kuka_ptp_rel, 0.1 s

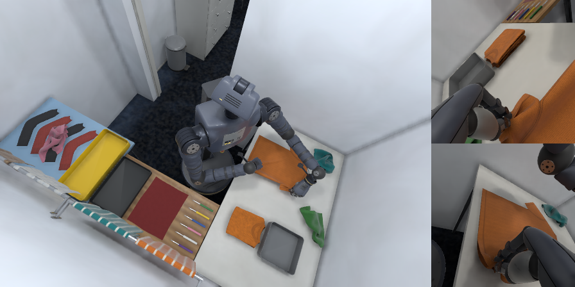R joints 19 2 -67 106 36 -78 -26, 247 161 837, 0 0 -100, -18 98 0, 0, tips 15 40 125, 22 51 126, 4 49 127, -12 47 122, -28 49 109. L joints 19 37 -7 88 71 -85 -61, 509 310 866, 1 0 -100, -39 92 0, 0, tips 15 -42 123, 22 -52 126, 4 -50 126, -12 -47 122, -28 -49 110. Torso joints 749. Base. Camera 394 -355 2085, -29 26 -92, 44 89 12

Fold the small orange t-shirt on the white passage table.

R: PTP_REL {A1 0.78, A2 -0.47, A3 -0.32, A4 -0.50, A5 1.41, A6 -0.54, A7 -1.30}
L: PTP_REL {A1 -1.39, A2 0.82, A3 1.30, A4 1.34, A5 0.36, A6 0.19, A7 1.09}
L: GRIP(0.6)
